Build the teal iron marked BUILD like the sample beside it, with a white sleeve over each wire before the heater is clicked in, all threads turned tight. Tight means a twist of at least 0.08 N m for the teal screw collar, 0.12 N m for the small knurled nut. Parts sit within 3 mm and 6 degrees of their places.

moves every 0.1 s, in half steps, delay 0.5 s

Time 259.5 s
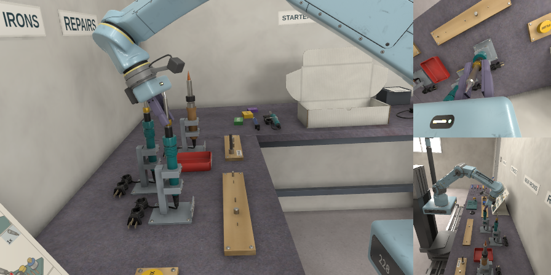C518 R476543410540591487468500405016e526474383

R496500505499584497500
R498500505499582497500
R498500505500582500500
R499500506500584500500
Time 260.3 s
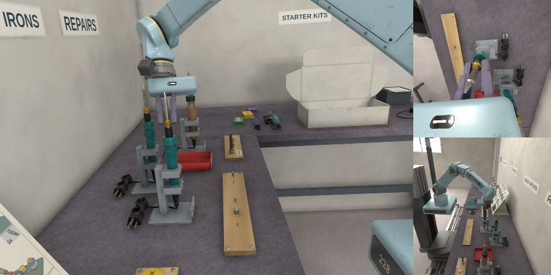C518 R474543412499591458400499501016e534470388

R505500504499584497500
R505500504498584499500
R505500502498582499500
R505500502498582499500
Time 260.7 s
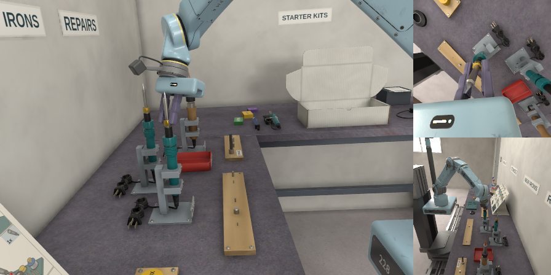C518 R474543413477591464415499553016e540461383

R506500501498582499500
R506500501498584499500
R507500499498580499500
R505500498500578500500
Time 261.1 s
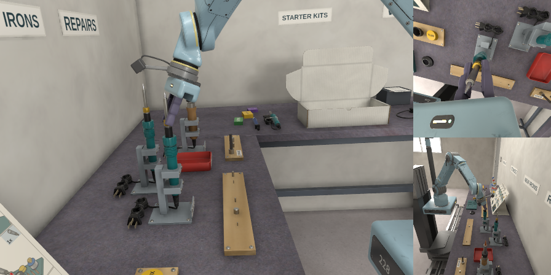C518 R474544414460590484463500593016e542454373

R505500498500570500500
R503500497498556499500
R503500497498534499500
R501500498
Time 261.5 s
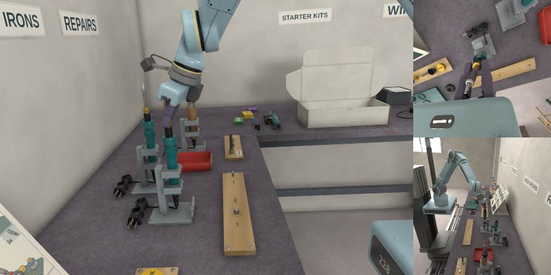C518 R476544414459590513532501595016e539449360

hold
hold
R502500501500500500510
R502500501500494500508
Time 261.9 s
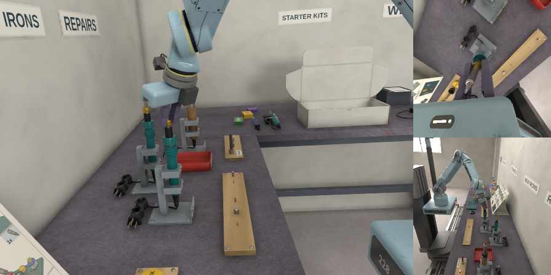C518 R477544414470591529572501570016e530452344

R501500503500472500500
R498500505500446500500e547478571
R495500506500430500500
R492498503499424502500
R492500499499418502500
